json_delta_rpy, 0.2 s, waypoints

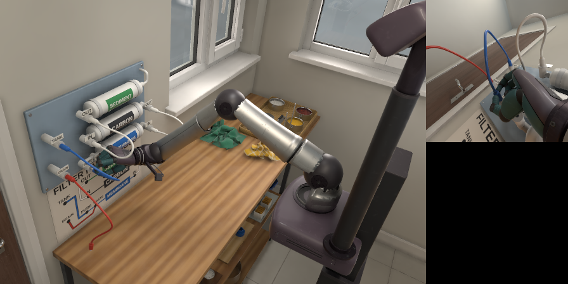R 700 317 323, 50 77 -40, -8 50 86, 3, tips 18 33 107, 18 58 109, 7 45 63, -10 43 55, -22 42 50. Camera -39 939 1108, 38 -73 -57, -85 -51 9

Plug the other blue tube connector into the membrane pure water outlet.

{"arm": {"position": {"x": 4.3, "y": -0.6, "z": -0.9}, "rotation": {"roll": -0.1, "pitch": -0.7, "yaw": 0.0}, "grip": 0.00, "thumb": {"thumb_x": -0.1, "thumb_y": 11.0, "thumb_z": -5.9}, "index": {"index_x": 2.0, "index_y": -11.1, "index_z": -6.9}, "middle": {"middle_x": 0.0, "middle_y": 0.0, "middle_z": 0.1}, "ring": {"ring_x": -0.1, "ring_y": 0.1, "ring_z": -0.3}, "little": {"little_x": 0.6, "little_y": -0.5, "little_z": 0.6}}}
